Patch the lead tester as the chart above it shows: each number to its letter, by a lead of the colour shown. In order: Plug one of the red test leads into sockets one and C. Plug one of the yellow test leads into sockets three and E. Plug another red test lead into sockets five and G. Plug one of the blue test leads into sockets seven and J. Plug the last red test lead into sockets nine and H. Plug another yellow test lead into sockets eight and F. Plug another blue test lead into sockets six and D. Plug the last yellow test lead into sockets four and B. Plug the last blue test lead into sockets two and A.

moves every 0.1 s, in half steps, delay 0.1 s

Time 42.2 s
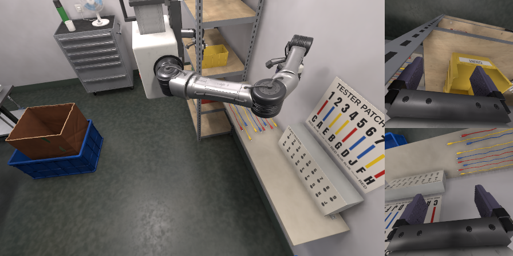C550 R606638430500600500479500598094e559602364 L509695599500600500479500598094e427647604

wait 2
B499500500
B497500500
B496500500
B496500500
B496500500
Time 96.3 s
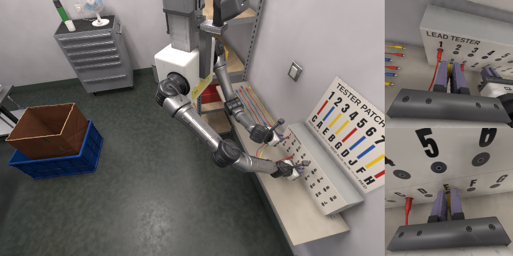C550 R642736364586548519522500402011e532673355 L620709400586547519521500402011e562710468

hold
R509494507
R504496504
R502496504
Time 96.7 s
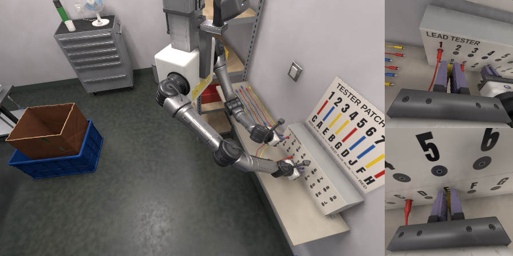C550 R643736364586548518521499402011e533673356 L620709400586547519521500402011e562710468

R505496506502500498500
R505496506
hold
R502500502500500500500
hold
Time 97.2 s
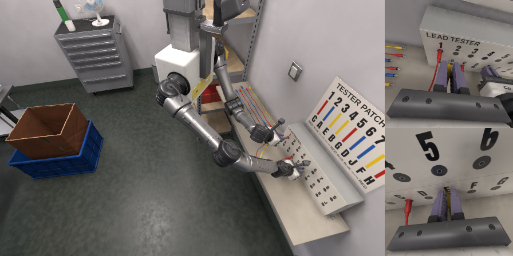C550 R643736364586547518521500402011e532674356 L620709400586547519521500402011e562710468

hold
hold
R500500500
hold
hold
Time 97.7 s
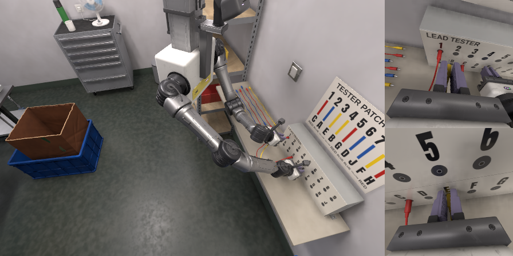C550 R643736364586547518521500402011e532674356 L621709400586547519521500402011e562710468

hold
R502500500500500500510
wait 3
R500500500
hold
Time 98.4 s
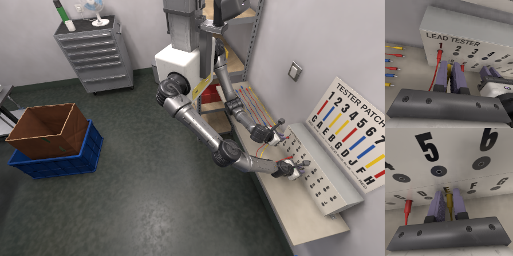C550 R643736364586547518521500402021e532674356 L621709400586547519521500402011e562710468

hold
R494492499
R484478500502498498500
R473454495
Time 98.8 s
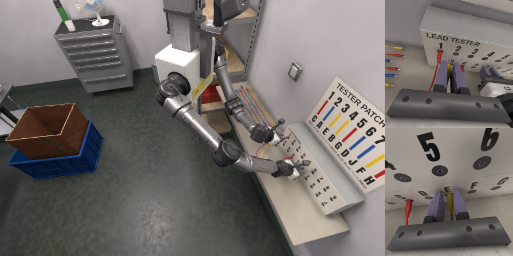C550 R643735365586547518521500402021e532673355 L621709401586547519521500402011e562710468

R465428492500500500500
R461408490
R459398493
R441418481500510500500
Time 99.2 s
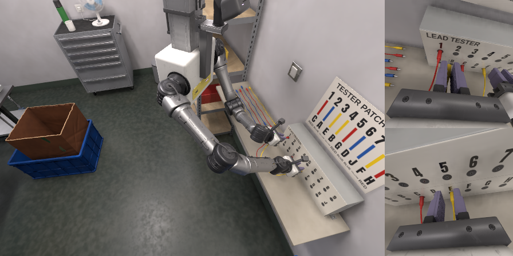C550 R636721363586547519521500402021e524661342 L621709400586547519521500402011e562710468

R417450457500530500500
R402478433502548502500 L501502492
R400490415502560500500e407514458 L507504477500498500500
R399496411500564500500e410522468 L519506456
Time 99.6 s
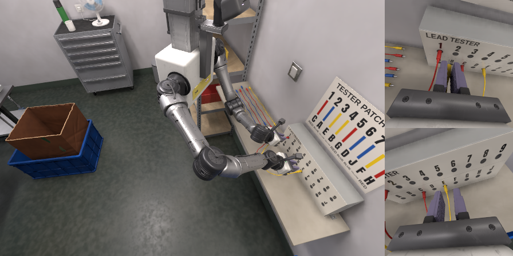C550 R619708354588547501501500400021e509651330 L621709400586547519521500402011e563710467

R394498416500566500500e419516475 L529510434498498500500
R387500428500564500500 L535520436
R379504445500560500500 L537532455500500500500
R394508470500548500500 L532536480
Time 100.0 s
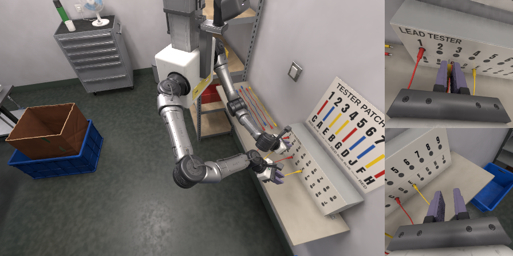C550 R596708337579547460454500411021e491654324 L627711388586547520523500403011e564701457

R425510495500534500500 L522528497
R458508503500520500500 L512514501
R484504502 L506504501
hold
